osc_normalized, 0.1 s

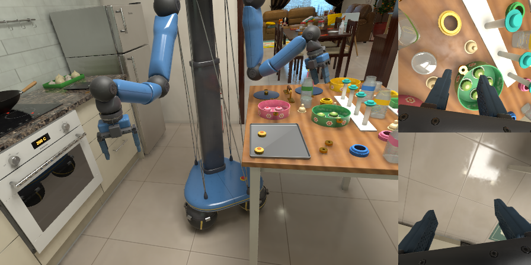R 491 -525 113, 0 0 -100, 0 100 0, 94. L 354 428 149, 25 20 -95, 93 24 30, 43. Base. Camera 1211 -440 519, -85 23 -48, 31 94 -10

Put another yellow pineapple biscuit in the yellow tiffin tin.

[0.000, 0.000, 0.000, 0.000, 0.000, 0.000, -1.00, 0.066, -0.137, -0.010, -0.023, -0.011, -0.010, 0.08, 0.000, 0.000, 0.000]
